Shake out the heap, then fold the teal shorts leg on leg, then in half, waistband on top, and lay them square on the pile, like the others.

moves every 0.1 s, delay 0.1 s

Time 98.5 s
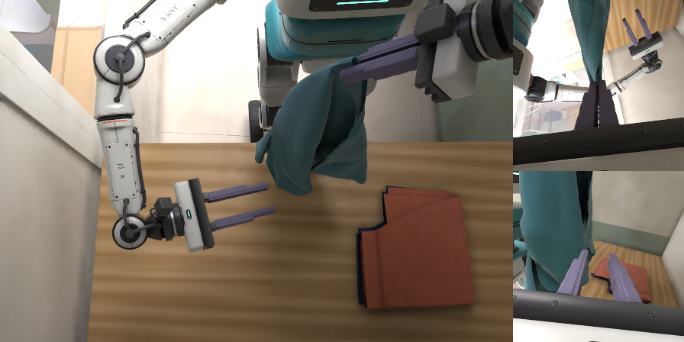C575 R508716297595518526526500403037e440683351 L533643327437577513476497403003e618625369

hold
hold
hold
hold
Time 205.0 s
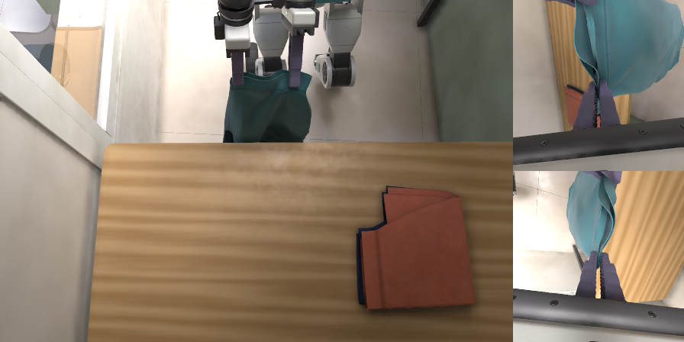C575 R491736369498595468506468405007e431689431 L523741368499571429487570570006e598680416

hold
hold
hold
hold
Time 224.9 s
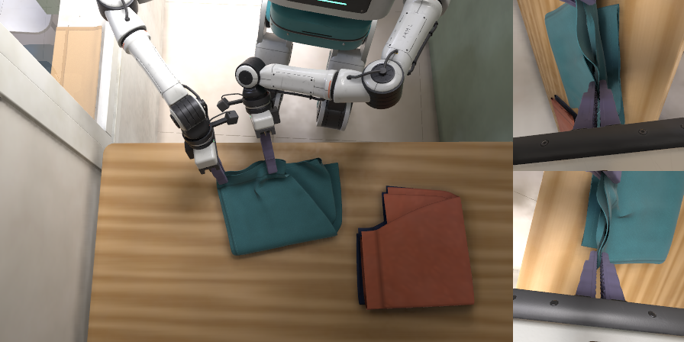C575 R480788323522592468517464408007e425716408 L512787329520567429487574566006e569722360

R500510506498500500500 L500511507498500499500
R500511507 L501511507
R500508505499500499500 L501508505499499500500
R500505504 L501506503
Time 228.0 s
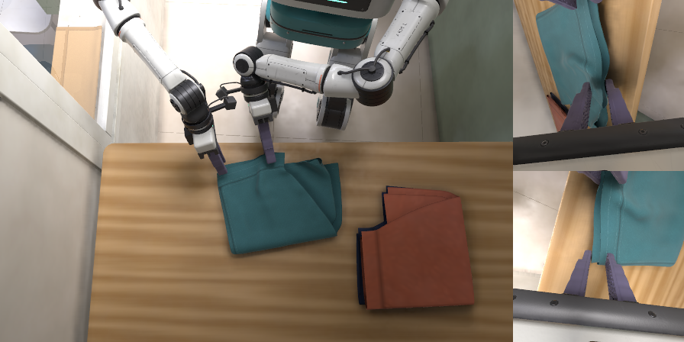C575 R478790333523591465517461409026e419716416 L511790339521566428487575565027e565725363

R498490512504500501500 L498492513504500501500
R498489510504500501500 L498489510505500501500
R499489507504500501503e500497500 L500489507505501501503e504487498
R500489504504500501500e503491496 L505488505505502501500e510480496
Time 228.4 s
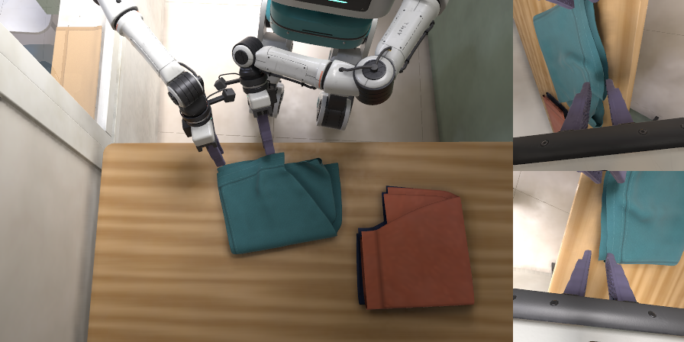C575 R477785338521593470518466407026e419714418 L510786344519571433487570570027e565721362

R500490501504500502504 L512488503505503502504e517476492
R500490498503500503500 L521487502506503502500e526470490
R500490497503501502500 L528487502506503501500e531466491
R500491497503501502500 L533488503505503501500e537474490
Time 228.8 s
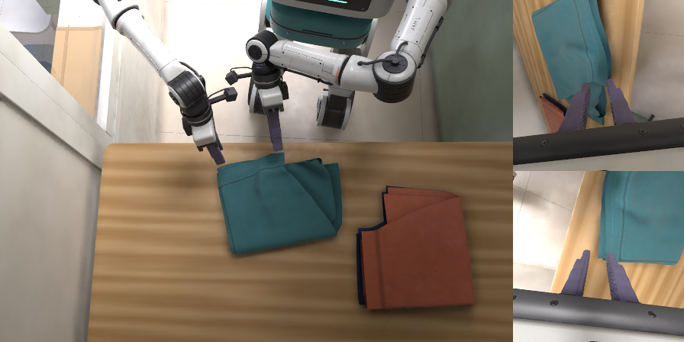C575 R477781337518595475518472406030e421710415 L519780345514577438489564576031e576709358

R500492497502500502504 L535490503505503501504e541485489
R500494497502500503500 L534494503506503501500
R500495497503501503500 L532497502506503501500
R501496495503501502500 L530501501505503501500
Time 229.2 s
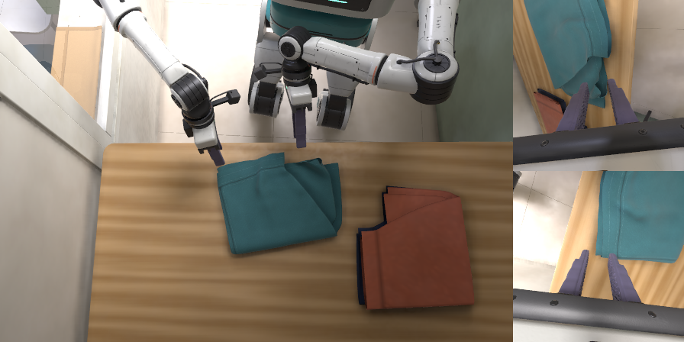C575 R477778336514597479518476405034e424708411 L533777346509582443492557582035e594704354

R501496494503500502505 L530504501504503501504
R500497493503500502500 L529507501504504501500
R501498492502501502500 L528509500504504501500
R501499493502500502500 L523508499504503501500
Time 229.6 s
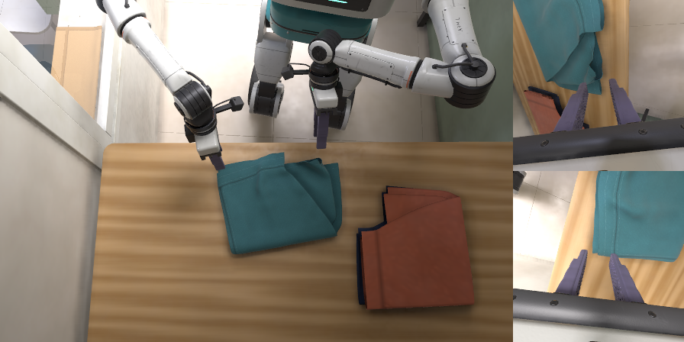C575 R478777333511598483518481404039e427707406 L546780346504585448495552585039e611705353

R501500495502500502500 L517507500503502501500
L509504500
hold
R499500500
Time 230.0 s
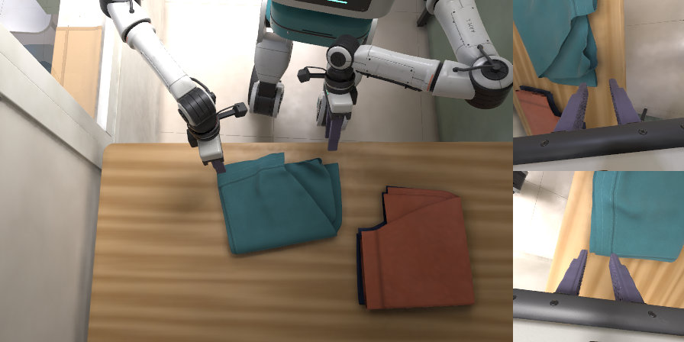C575 R478777332510598485518483403039e429706404 L551782346502587450497550587039e618707353

hold
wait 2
R500499500
hold
hold
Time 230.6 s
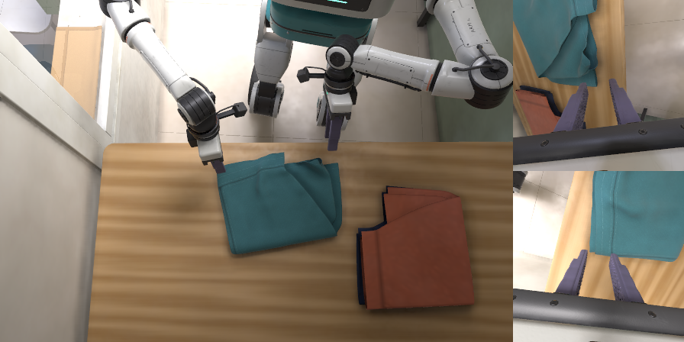C575 R478776332510598484518483403039e429706404 L551782346502587450497550587039e618707353

hold
L500500499499503500500
L500500498499507501500
L501500498498510501500
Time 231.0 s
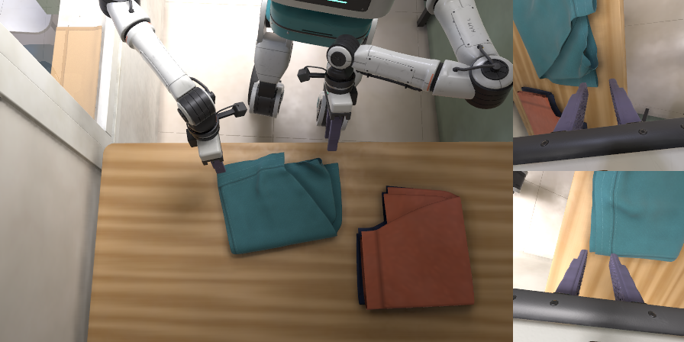C575 R478776332510598484518483403039e429706404 L550782346499586449501551586039e620707354

L501500497497513501500
L500500496497514501500
L499500496498514501497
L499501496498514501500
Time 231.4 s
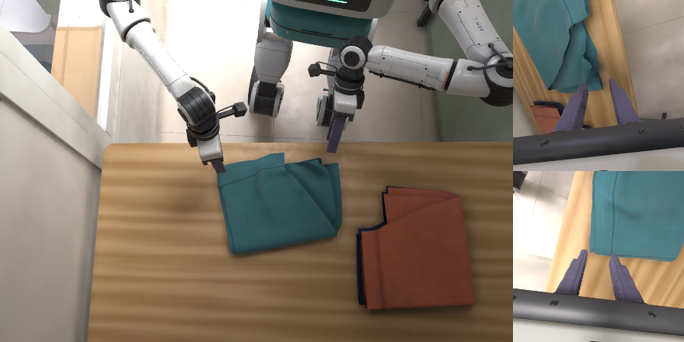C575 R478776332510598484518483403039e429706404 L551782344487584447517554582039e628708356

L499501496497515501496
L499501496497515501500e522500509
L499502496497514502500
L498502497497514502500
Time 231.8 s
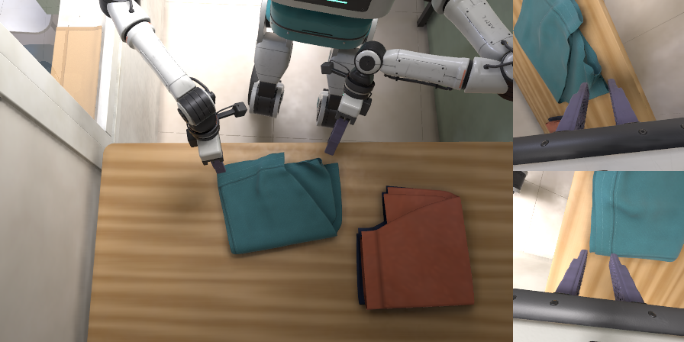C575 R478776332510598484518483403039e429706404 L550782342474581448533558574035e638709359

L499502497498514501500
L499502496498514501497
L498502496497514501496
L498503496497514501500
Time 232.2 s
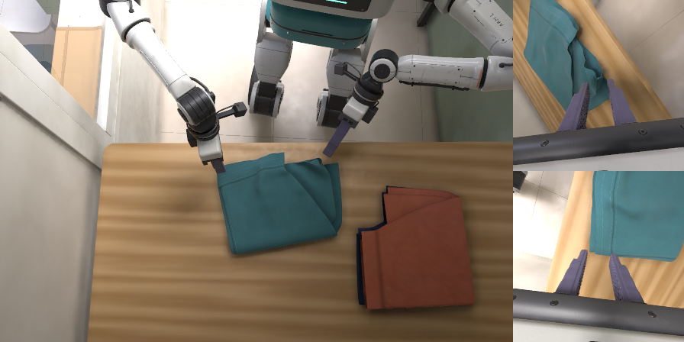C575 R478776332510598484518483403039e429706404 L549783341464579451546561565031e645710363

L498503496498514501500
L498503496498511501500
L498504495498508501500
L497507495
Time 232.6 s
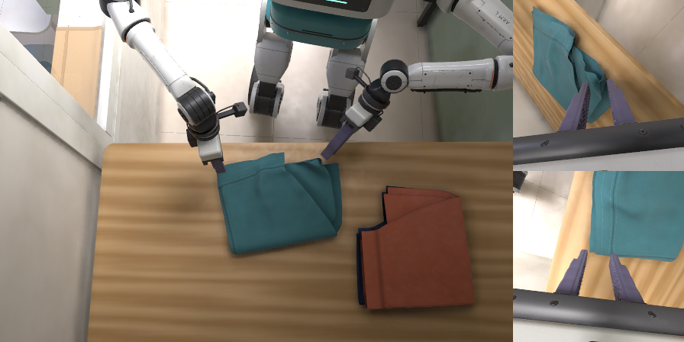C575 R478776332510598484518483403039e429706404 L548785339453577456556564552031e652713367

L495510495
L493512495
L492513494e491504492
L493511495
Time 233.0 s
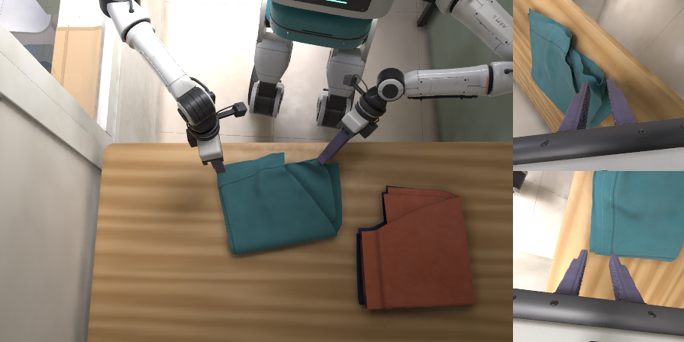C575 R478776332510598484518483403039e429706404 L546790336453577456557564551031e649715365

L495508496
R500500500
hold
L500500500
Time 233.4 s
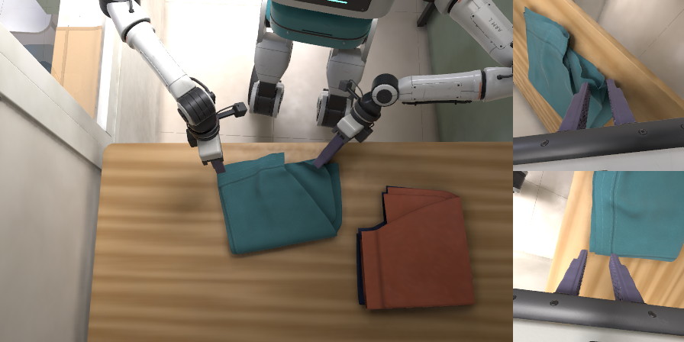C575 R478776332510598484518483403039e429706404 L544792335453576456557564551031e647716363

hold
L500500500500501500490
L500501500500501500490
L499501499500500500490
hold
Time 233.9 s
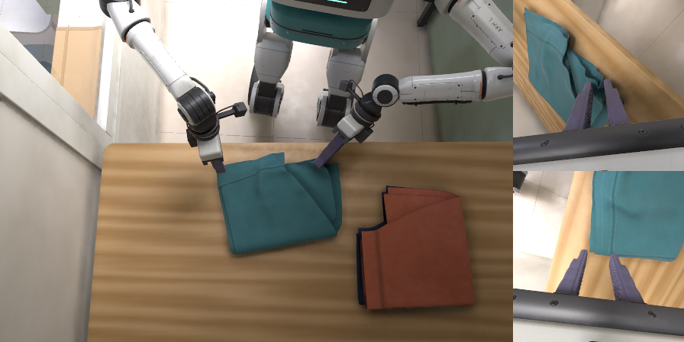C575 R478776332510598484518483403039e429706404 L544792335452577457557564551021e647717363

hold
L500500500500500500490
L500500500500500500490
L500500500500500500503
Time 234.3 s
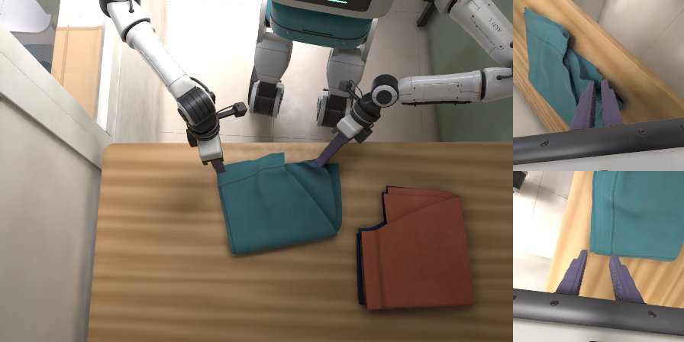C575 R478776332510598484518483403039e429706404 L544792335452577457557564551011e647717363

hold
L500500500500500500497
hold
hold
